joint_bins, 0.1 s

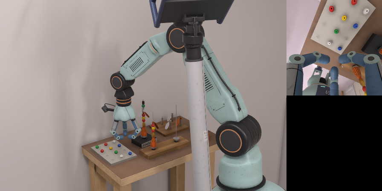R joints -18 23 103 -4 48 111, 450 148 95, -1 -1 -100, -1 -100 1, 22, tips 0 -19 132, 17 9 133, -17 10 132. Torso joints 283. Base. Camera -991 1041 937, 77 -53 -36, -57 -82 -2

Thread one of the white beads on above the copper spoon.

126 135 127 127 122 130 40 128 128 128 128 128 128 128 128 128 128 128 128 128
